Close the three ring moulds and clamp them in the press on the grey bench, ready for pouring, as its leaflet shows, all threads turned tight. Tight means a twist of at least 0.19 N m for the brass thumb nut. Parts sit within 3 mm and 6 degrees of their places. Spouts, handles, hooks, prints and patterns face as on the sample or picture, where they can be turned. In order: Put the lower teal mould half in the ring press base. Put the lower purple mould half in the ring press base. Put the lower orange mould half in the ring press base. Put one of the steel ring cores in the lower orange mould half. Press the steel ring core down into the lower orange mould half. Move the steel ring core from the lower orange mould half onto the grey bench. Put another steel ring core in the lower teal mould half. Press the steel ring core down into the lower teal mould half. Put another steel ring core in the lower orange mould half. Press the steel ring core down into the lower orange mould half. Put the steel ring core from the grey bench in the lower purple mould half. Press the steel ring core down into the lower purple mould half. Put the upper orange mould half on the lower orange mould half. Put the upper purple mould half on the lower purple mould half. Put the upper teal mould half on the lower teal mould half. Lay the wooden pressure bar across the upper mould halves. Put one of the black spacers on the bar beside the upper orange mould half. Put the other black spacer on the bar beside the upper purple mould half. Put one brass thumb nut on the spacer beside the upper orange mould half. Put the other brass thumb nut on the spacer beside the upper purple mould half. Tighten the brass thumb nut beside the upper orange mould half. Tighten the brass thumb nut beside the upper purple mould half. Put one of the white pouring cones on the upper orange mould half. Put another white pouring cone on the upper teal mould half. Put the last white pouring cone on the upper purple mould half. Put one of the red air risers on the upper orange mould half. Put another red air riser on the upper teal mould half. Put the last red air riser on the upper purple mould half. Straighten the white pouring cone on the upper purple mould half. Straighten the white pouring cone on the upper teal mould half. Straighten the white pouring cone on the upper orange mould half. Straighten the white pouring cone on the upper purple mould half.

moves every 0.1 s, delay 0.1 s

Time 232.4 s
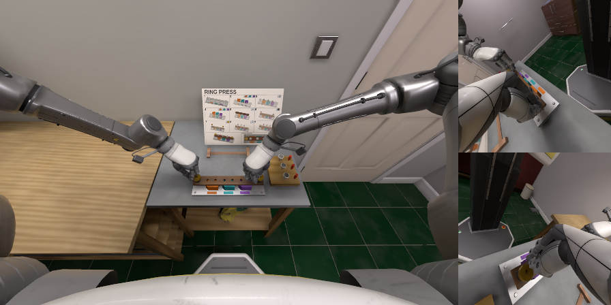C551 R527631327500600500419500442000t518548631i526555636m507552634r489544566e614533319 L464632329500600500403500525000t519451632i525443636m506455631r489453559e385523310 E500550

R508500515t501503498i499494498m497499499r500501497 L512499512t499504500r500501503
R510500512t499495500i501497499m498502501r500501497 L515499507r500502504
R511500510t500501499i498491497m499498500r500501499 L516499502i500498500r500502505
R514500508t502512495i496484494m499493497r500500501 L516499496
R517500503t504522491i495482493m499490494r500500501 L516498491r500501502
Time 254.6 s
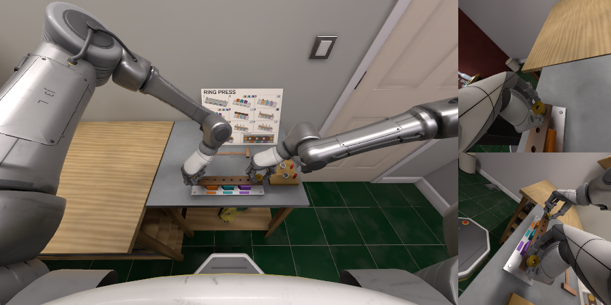C551 R532633328500600500400500499023t515529634i528565635m508572636r489543568e628538307 L470633328500600500576500564023t515471634i526429636m505435635r489456569e433524332 E500550

R499499502500490500500t499495499i498510500m501506499r500500501 L499500500500490500500t499505500i500494499m501492499
R499499503501480500500t499495500i497512500m500506499r500500502e481483515 L499500499500479500500m501489500r500500502
R498499501501474499500t500497500i498510500m498504499r500500503e489504511 L498500499500473500500t500502500m501490500
R499499497500470499500t500500501i499504501m498500500 L499499499500470500500m500496501
R500498496499460499500i501500501 L500499498500461499500m500501501e469507495
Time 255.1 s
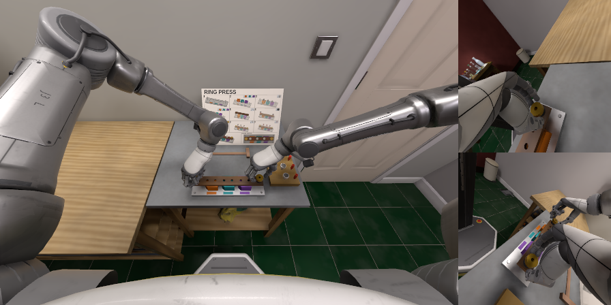C551 R533633329500600501403501476037t514524633i525577635m509578635r489543570e625534310 L470633328500600500558500582036t514476634i525424635m507423635r489456570e429526331 E500550

R498498497499454500500i501500501r500500501 L500499498500455499500t500498501m500501501r500500501
R496498498499468500500t501504500i501497500m500497500 L498500500500469499500t501496501i500503501m500504500
Rt501505500i500494500m500496500 Lm500506500
Rm500496500 Lt501495500i500504500
Rt500501500i500494500m500496500 Lt501495500i500506500m500505500
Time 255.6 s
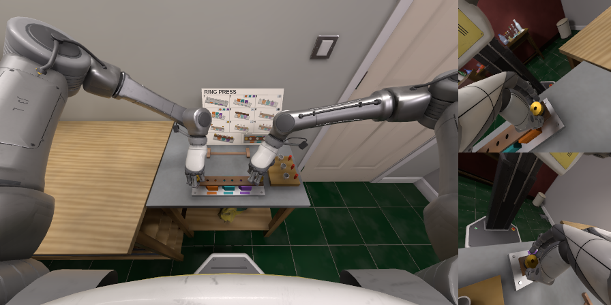C551 R533633328500600501431501428031t515528634i526576636m507575635r489543571e618541316 L470633328500600500506500600031t515472634i525425636m507426635r489456571e416528328 E500550

Rt500499500i500494500m500496500 Lt500499500i500506500m500506500
R500499499500502500500i500494500m500496501 L499499499500503500500i500505500m500506500
R499499499500511500500i500494500m500496501 L499499498500512500500m500506500
R500499499500521500500i500499500m500495500 L500499499500521500500t502481495i499508498m500507497r500500498
R501500499500526500500m500494500 L501499499501525500500t504465487i498515495m500513493r500500497
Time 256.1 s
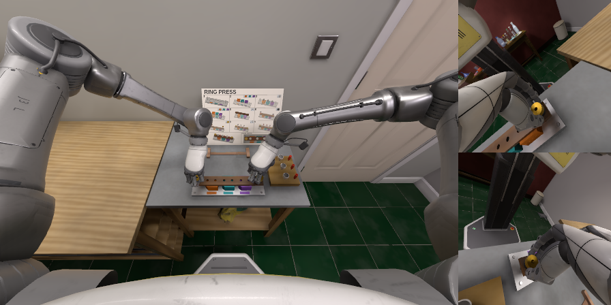C551 R533633328500600500426501433025t515527634i526568636m507569636r489543571e619541316 L470633327501600500514500599024t515472635i526431636m506433636r489456571e417528329 E500550

R501500500500527501500t501510498i499494498m499495498e512489489 L500499500501527501500t504464486i498516494r500500497
R500500500501527501500t503527492i497485495m499486494r500500497 L499499499500527501500t504463484i497519492m499514492r500500497
R500500501501527500500t505540483i496478491m498478488 L499499499500527500500t505460481i496522491m499516491r500500497
R500499501501527500500t505542480i496476490m498475487r500500497 L498499499500527500500t506456478i496524490m500518490r500500497e523494502
R500499500501525500500t505542480m498475487r500500497 L498499498500526501500t505458479i497525490r500500497
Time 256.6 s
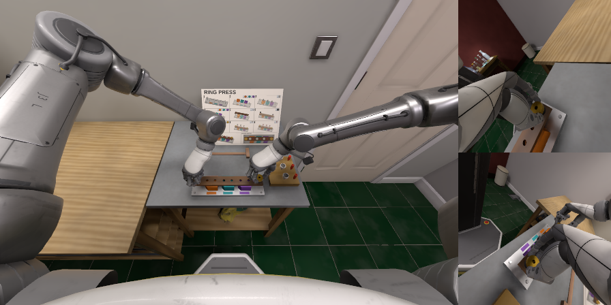C551 R532633328500600500403500476020t515531634i526565635m508569636r489543569e624535311 L470634328501600500558500581019t516467634i525430636m504435635r489456567e427527331 E500550

R499499499500516501500t505541480r500500497 L498498498501518501500t505458479r500499497
R499498498500507501500t505541480i490481491r500500497 L496498501t505459479i496527489m500514492r500499497
Rt505540481i489480491r500500497 Lt504460480m499513493r500499497
Rt505540481i489481492m504481490r500501497 Lt504460480r500499497
Rt503531488i492483493m504484492r500500498 Lt503468487i498521493m500510495r500499499
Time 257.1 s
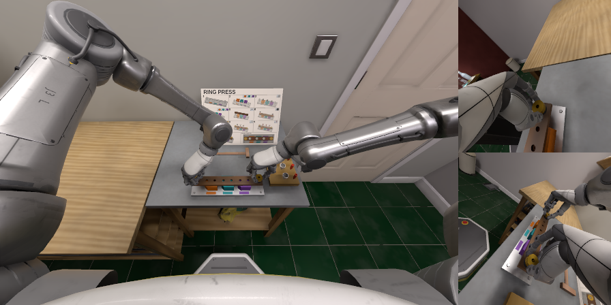C551 R532633329500600500400500499016t516533633i531564635m501565635r489543565e628537307 L470633327500600500576500565016t516466633i524429636m506438633r489455562e433524332 E500550

Rt501511497i496495499m500494498r500500501 Lt501489497i500508498m501503499r500500501
Rt500500499i501499500m495498500 Lt500500499i501500500m501499500
Rt500500499i500500499m497499499r500500502 Lt500500499i501499500
Rt500500499i500501499m499500499 Lt500500499i500499500m501499500
Rt500501500 L496499501500500500500i500499500m501499500
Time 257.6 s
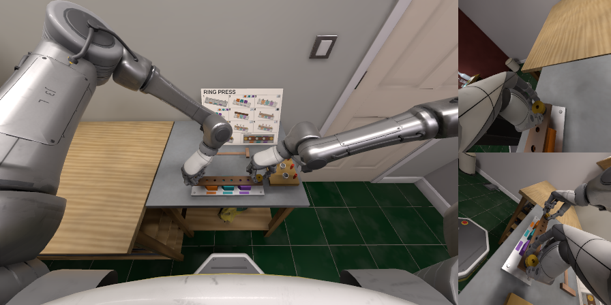C551 R532633329499600500400499499020t515530633i532564636m501567636r489543565e628537307 L470633327500600500577500564020t515469633i525428636m505437634r489455562e433524332 E500550

Rt500499500i500504500m500502499 Lt500501500i500497500m501496500
Rt499496500i501509500m501507499r500500502 Lt499506501i500494500m501489500r500501503
Rt499493500i496514500m503511500r500500504 Lt499507501m502485500r500501505
Rt499495501i497508501m503508501r500500505 L497499501i501498500m502485501r500501506
Rt500499501i495503501m503503501 Lt500502500i501501499m501495501r500501505
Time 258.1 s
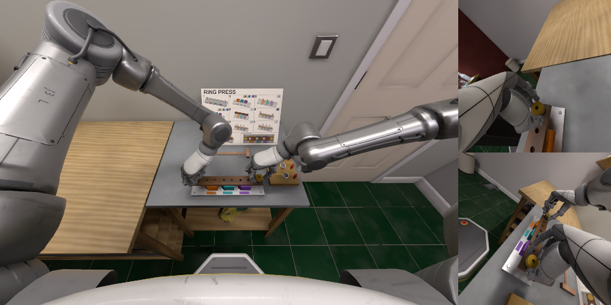C551 R532633328500600500400500500032t515526633i532574635m502574634r489543567e629538306 L469633328500600500577500564033t515473634i525422636m506428634r489456565e433524332 E500550

Ri497499500m503499500r500500502 Lm500500501r500501504
Rr500500501 Lt500499500m500503500
hold
Ri499500500 L499499499m500501500
hold
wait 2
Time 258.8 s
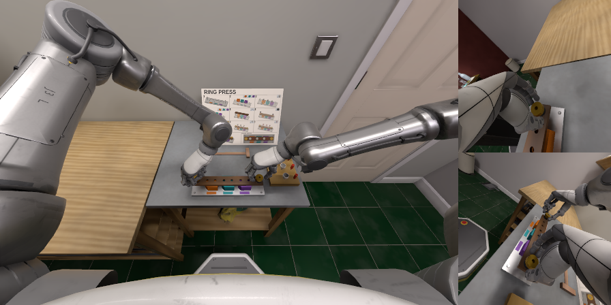C551 R533633328500600500400500500036t514525634i525577635m506576635r489543571e629538306 L470633328500600500577500564035t514475634i526423635m507424635r489457571e433524331 E500550

hold
R498500498
hold
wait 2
R499491498 L499492499
R500483499500499500500t500501500i500499500m500499500 L499484499500499500500
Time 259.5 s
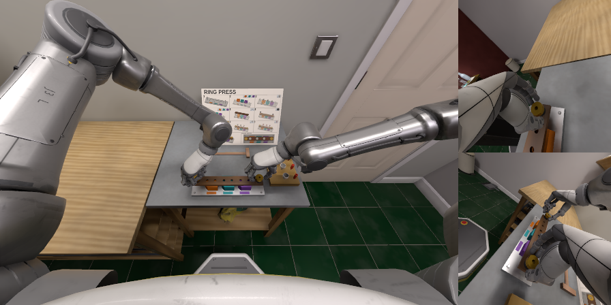C551 R532633328500600500400500500036t514525634i525577635m506576635r489543571e629538306 L470633328500600500577500564035t514475634i526423635m507424635r489457571e433524331 E500550

R506483500500495499500t500505499i500498500 L499481498500493500500
R513488501500490499500t500501500i500499500 L499483498500486500500
R524494504500488499500 L498485500500482500500
R534499507500487500500 L498486501500481499500
R541504507500486500500 L499486500500481499500
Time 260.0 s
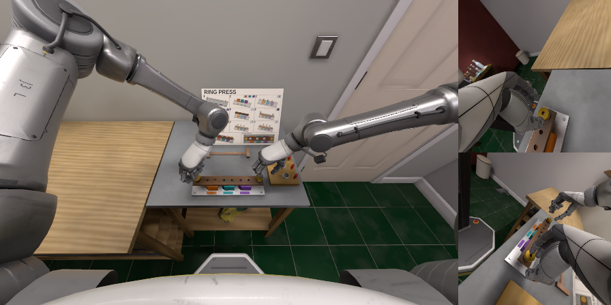C551 R541627330500600501401500485033t515526634i525575635m506575635r489543571e630527304 L470624328500600500561500579035t514475634i526423635m507424635r489457571e428519329 E500550

R545507507499486500500e515514486 L498485499500481500500
R540509506499486499500 L496485499500481500500
R531510505500487499500 L495485500500481500500
R519512503500490499500 L494486500500481500500e484494493
R508512501500493499500 L493486500500481499500e483493492
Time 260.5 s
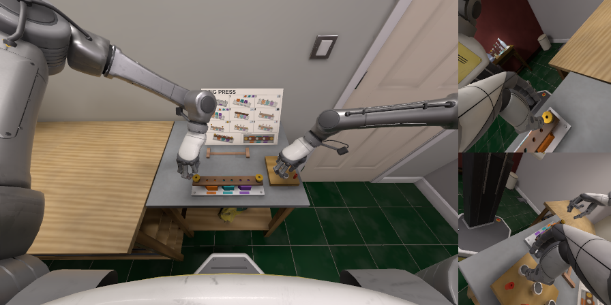C551 R561631334499600501408499462033t515526634i525575635m506575635r489543571e637533296 L468616328500600500529500596035t514475634i526423635m507424635r489457571e418516326 E500550

R502508500500496499500 L492487501500481499500e480495491
L491488501500481500500
L490489501500481500500
R499499498500500500500 L488491502500481500500
L487493502500481499500
